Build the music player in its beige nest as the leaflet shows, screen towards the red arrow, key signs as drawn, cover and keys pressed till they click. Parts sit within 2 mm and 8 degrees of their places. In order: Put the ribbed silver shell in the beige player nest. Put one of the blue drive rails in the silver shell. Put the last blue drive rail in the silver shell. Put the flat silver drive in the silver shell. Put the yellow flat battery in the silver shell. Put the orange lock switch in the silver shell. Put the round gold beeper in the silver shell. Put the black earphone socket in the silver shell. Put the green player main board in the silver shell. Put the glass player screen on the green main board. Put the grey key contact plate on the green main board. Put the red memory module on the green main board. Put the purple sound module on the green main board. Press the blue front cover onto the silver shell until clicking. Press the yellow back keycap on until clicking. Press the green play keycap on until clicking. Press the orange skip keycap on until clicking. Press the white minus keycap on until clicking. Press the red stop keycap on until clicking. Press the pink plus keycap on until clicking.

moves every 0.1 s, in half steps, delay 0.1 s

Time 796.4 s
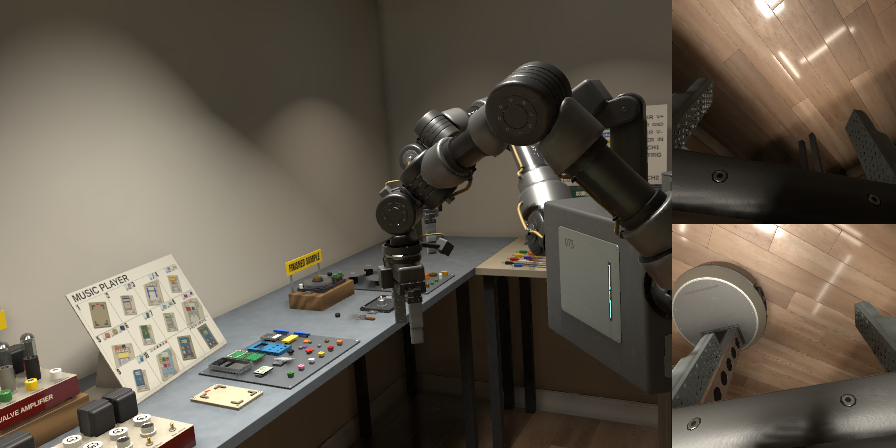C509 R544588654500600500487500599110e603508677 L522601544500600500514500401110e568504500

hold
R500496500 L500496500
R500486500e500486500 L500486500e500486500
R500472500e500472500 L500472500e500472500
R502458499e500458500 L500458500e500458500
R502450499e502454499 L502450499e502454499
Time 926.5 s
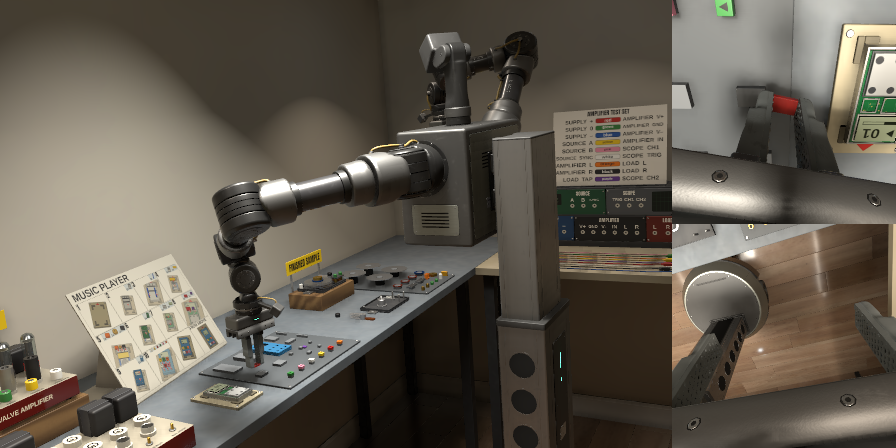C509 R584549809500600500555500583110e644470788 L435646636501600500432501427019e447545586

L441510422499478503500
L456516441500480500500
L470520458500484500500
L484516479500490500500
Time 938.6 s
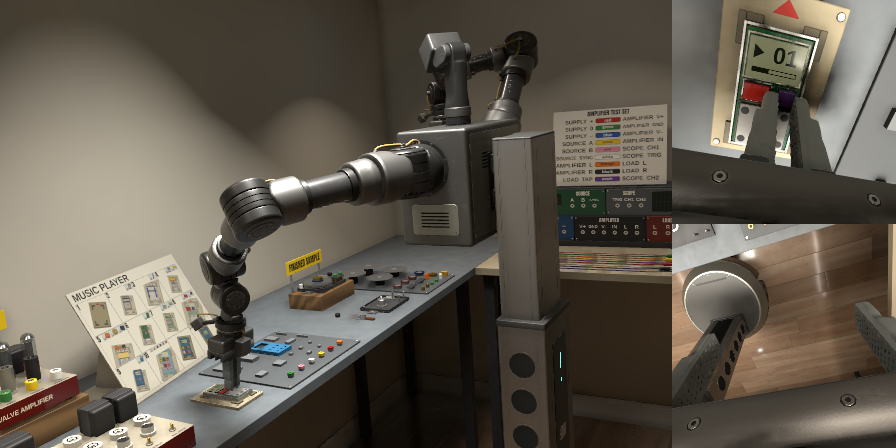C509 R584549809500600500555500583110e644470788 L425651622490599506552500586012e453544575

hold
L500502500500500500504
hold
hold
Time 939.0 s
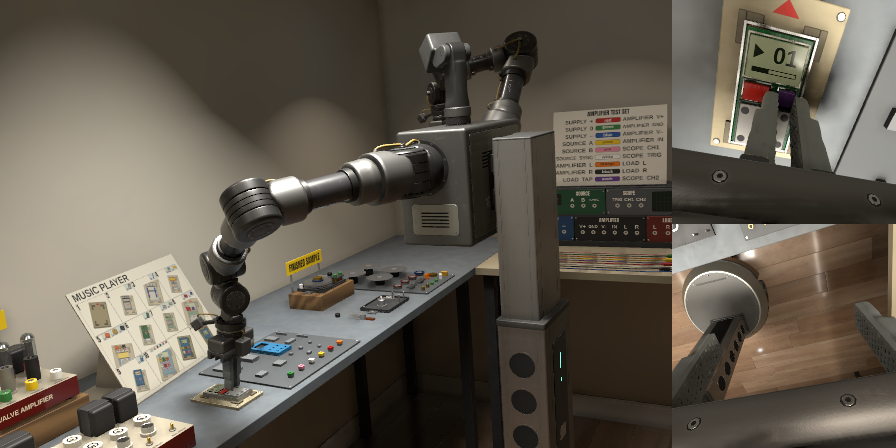C509 R584550809500600500555500583110e644470788 L425651622490599506552500586012e453544575

hold
L500496500
L500488500
L500480500
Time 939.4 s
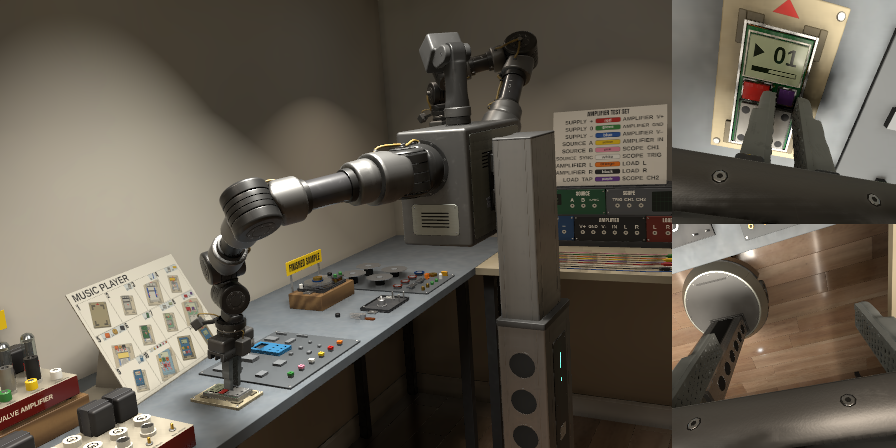C509 R584550809500600500555500583110e644470788 L425651622490599506552500586016e453544575

L500478500
L500482500
L500488500
hold
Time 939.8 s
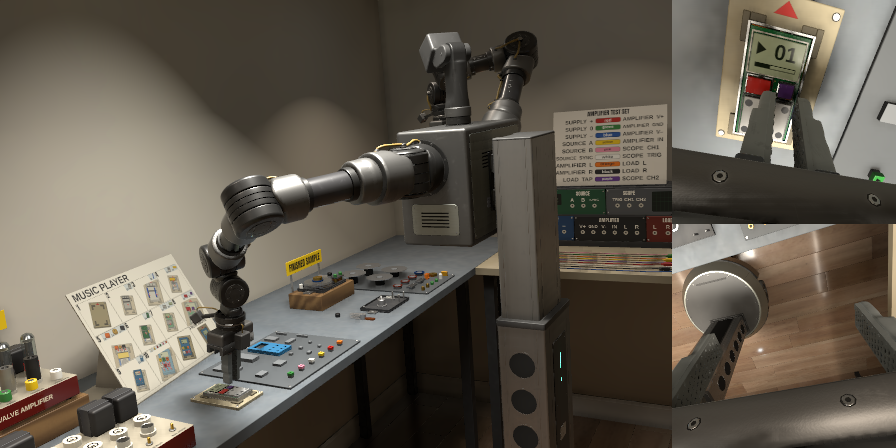C509 R584549809500600500555500583110e644470788 L425647622490599506552500586016e454542573

L500498500
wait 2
L500496500
L501492502
L503492512499500498500
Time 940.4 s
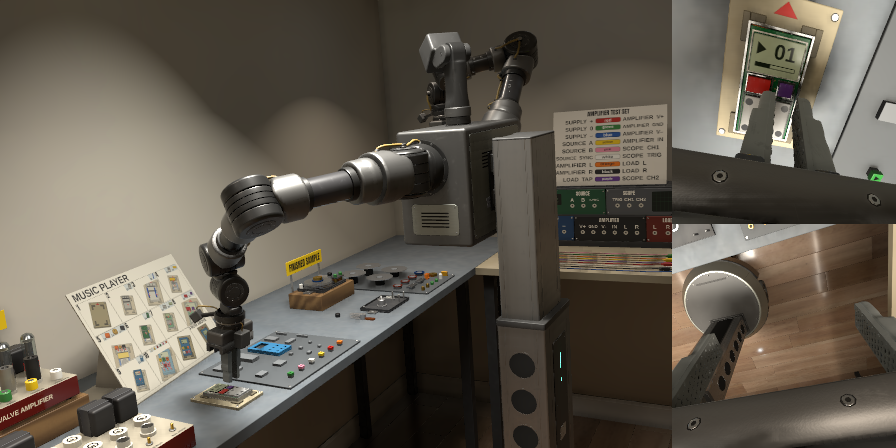C509 R584549809500600500555500583110e644470788 L425646622490599506552500586016e454542573

L505496530499500498540
L512500562498500497540
L518502589497500495540e456496575
L524500616497502495539e447498605
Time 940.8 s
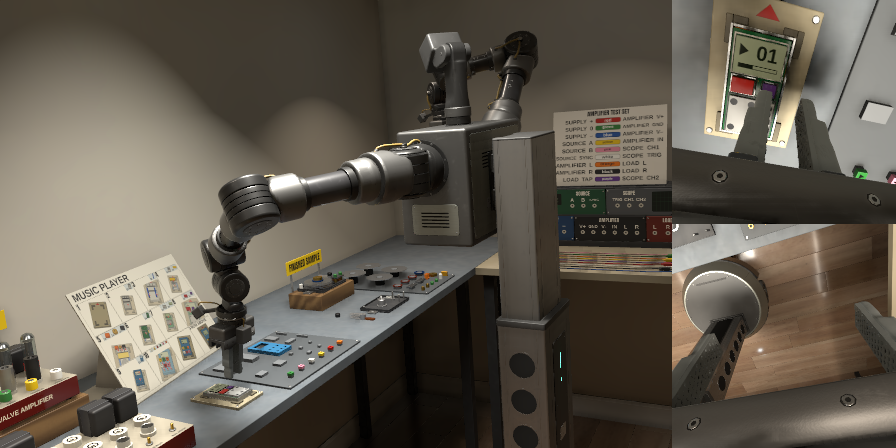C509 R584549809500600500555500583110e644470788 L426645628491599505552500586028e451542577

L525500632497502495500e449502618
L528500640497502495500e454504626
L528500637497500495500
L530498639498500497500
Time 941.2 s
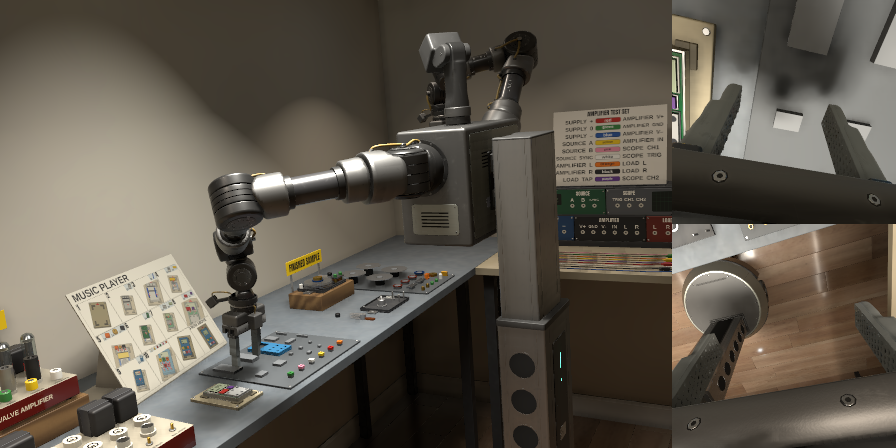C509 R584550809500600500555500583110e644470788 L431646652494600503553500585067e442542599

L527500635498500497500
L526502627498502494500
L522502610498502494500
L517508580
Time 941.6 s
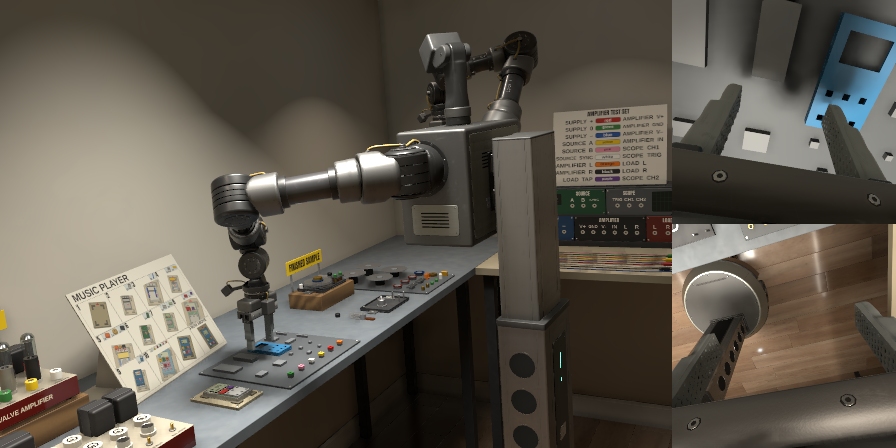C509 R584549809500600500555500583110e644470788 L437646678497600501553500585067e438544626

L511516553498500497500
L507516524e504508536
L502508511e502500518
hold
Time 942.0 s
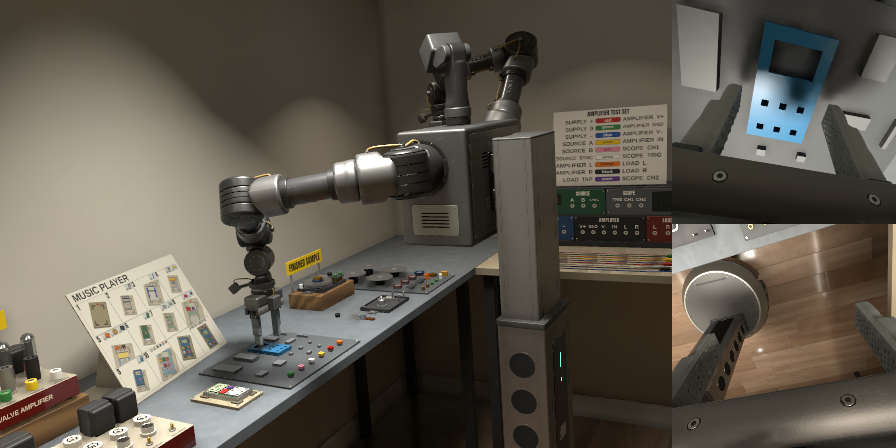C509 R584550809500600500555500583110e644470788 L440648690500600500553500585067e440547639

L500500500
hold
hold
L500512500
L499524498
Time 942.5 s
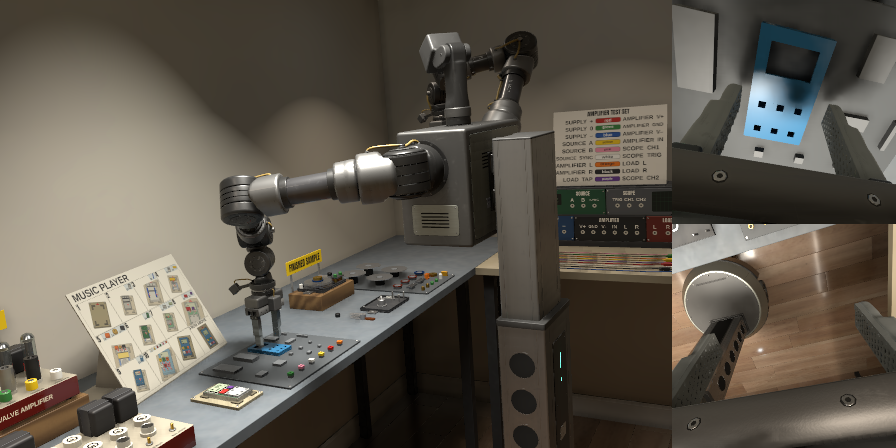C509 R584550809500600500555500583110e644470788 L440648691500600500553500585067e440547639

L501528497
L500524500
L500518500
L500512500
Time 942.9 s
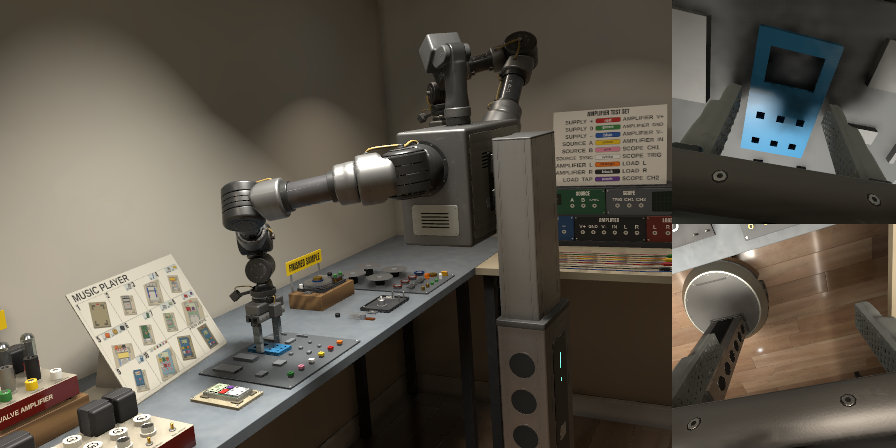C509 R584550809500600500555500583110e644470788 L440654691500600500553500585067e440550640

hold
hold
hold
L500500500500502500486
hold
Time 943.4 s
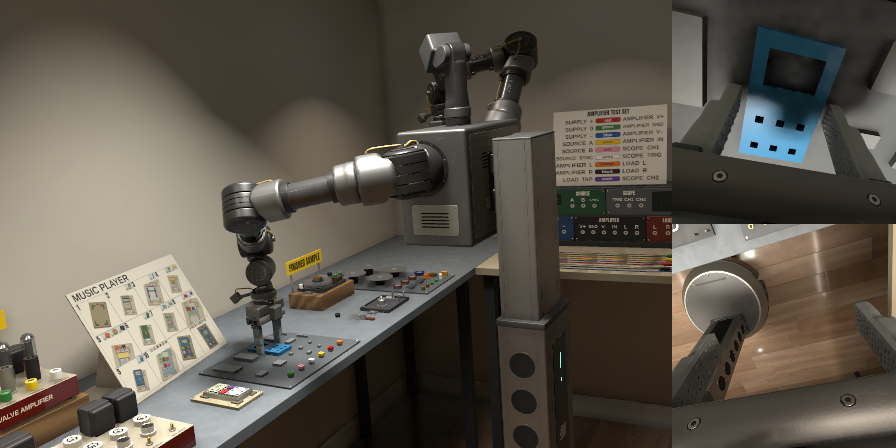C509 R584550809500600500555500583110e644470788 L440655691500600500553500585067e440551640

L500500500500500500500
hold
L499500498500500500493
hold
L500500500500500500504
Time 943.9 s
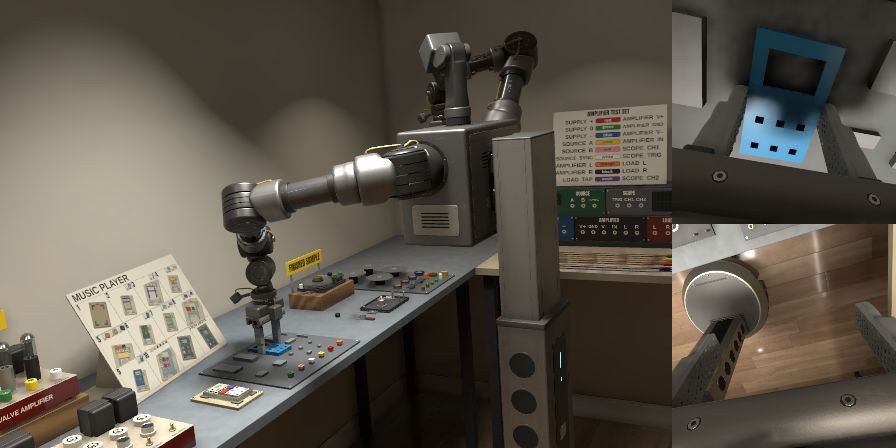C509 R584550809500600500555500583110e644470788 L439655691500600500554500584057e440551640

hold
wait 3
L500490500
L499478496
L496468486
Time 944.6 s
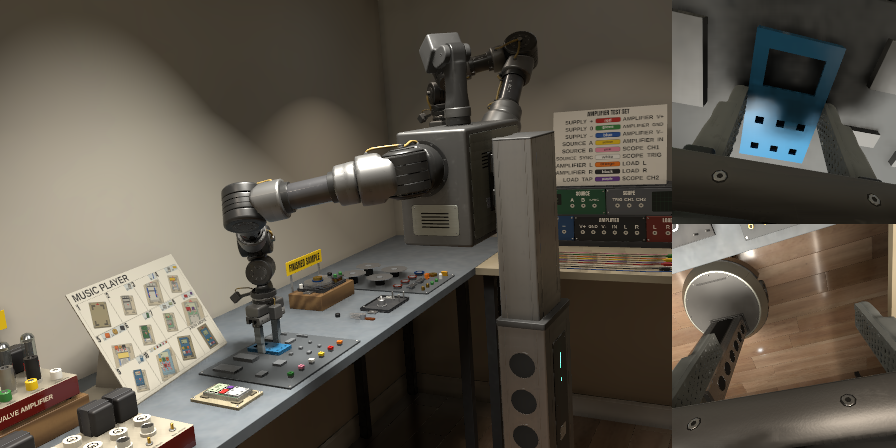C509 R584550809500600500555500583110e644470788 L439654691500600500554500584057e440551640

L495464470
L486466439
L480470408500498500500
L473482379
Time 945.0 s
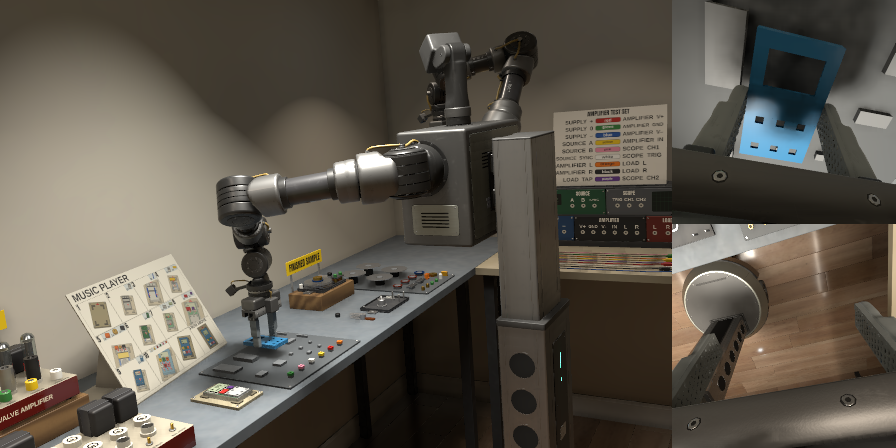C509 R584550809500600500555500583110e644470788 L437647683500600500554500584057e439546633

L468494365e508480375
L467500356e515484377
L467500356
L470500357500498500500
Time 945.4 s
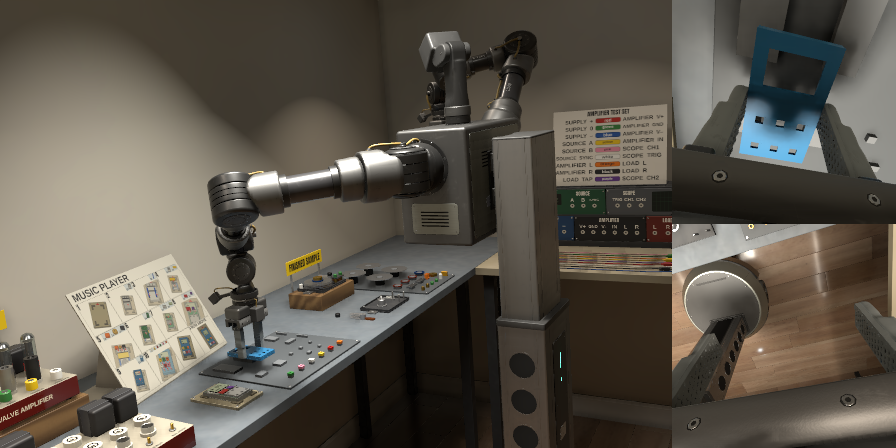C509 R584550809500600500555500583110e644470788 L431646656500600500553500585057e440542610

L469498362
L470504368
L473508386
L481514417
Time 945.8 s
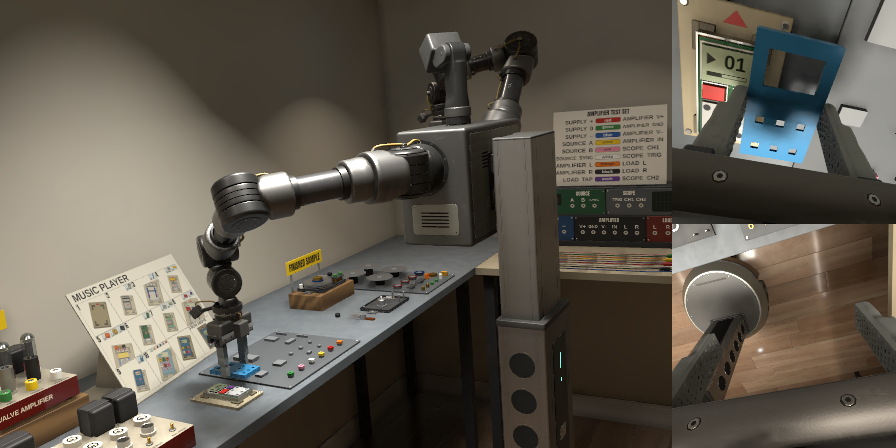C509 R584549809500600500555500583110e644470788 L425646630500600501552500585057e446541587

L488518446
L493516471498498501500
L497508488
hold
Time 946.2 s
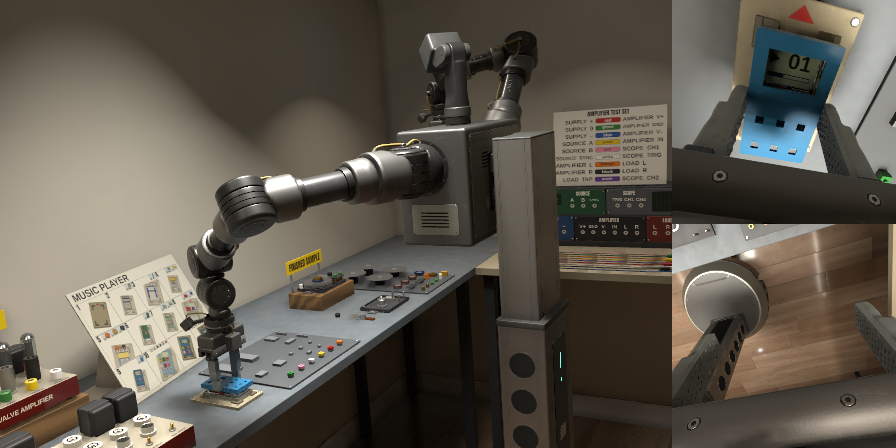C509 R584550809500600500555500583110e644470788 L422649620500600500552500586057e450543580

hold
L500506500
L500510500
L500512500500502500500
L500510500
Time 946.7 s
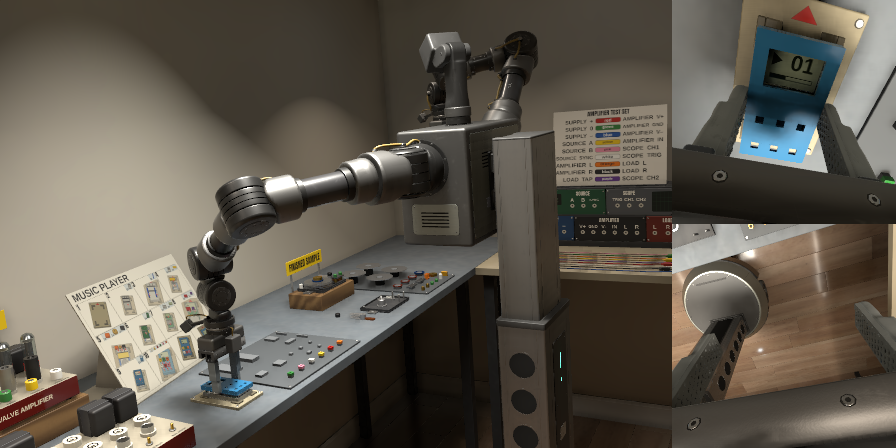C509 R584550809500600500555500583110e644470788 L422650620500600500552500586057e450543580

L500510500
L500512500
L502516499
L502522499
